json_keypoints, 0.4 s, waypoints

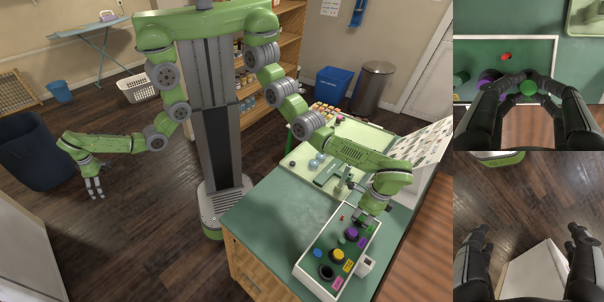R 189 -584 106, 0 0 -100, 100 -10 0, 126, tips 18 -74 147, 18 74 147, -18 74 147, -18 -74 147. L 638 395 107, 0 1 -100, -49 87 1, 7, tips 19 12 146, 18 -11 146, -18 -12 146, -18 12 146. Base. Camera 927 -115 853, -72 11 -69, 22 97 -8
{"right": {"points": [188.6, -584.1, 225.9, 116.2, -576.5, 105.8, 261.5, -591.1, 106.0], "thumb": [18.4, -73.8, 146.7], "index": [18.4, 73.7, 146.7], "middle": [-18.4, 73.7, 146.7], "ring": [-18.4, -73.7, 146.7]}, "left": {"points": [638.6, 394.8, 227.0, 631.5, 407.3, 107.0, 644.7, 383.6, 106.9], "thumb": [18.9, 11.8, 145.7], "index": [18.4, -11.3, 145.7], "middle": [-18.4, -11.5, 145.6], "ring": [-18.4, 11.9, 145.7]}, "base": [0.0, 0.0, 0.000]}

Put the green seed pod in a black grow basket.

{"right": {"points": [188.5, -583.9, 226.1, 116.0, -576.3, 106.0, 261.4, -590.8, 106.2], "middle": [-18.4, 73.6, 146.7], "ring": [-18.4, -73.6, 146.7]}, "left": {"points": [638.7, 395.1, 227.1, 630.0, 410.8, 107.3, 646.9, 380.7, 107.0], "thumb": [18.9, 15.3, 145.8], "index": [18.4, -16.2, 145.8], "middle": [-18.4, -14.8, 145.8], "ring": [-18.4, 15.3, 145.9]}}
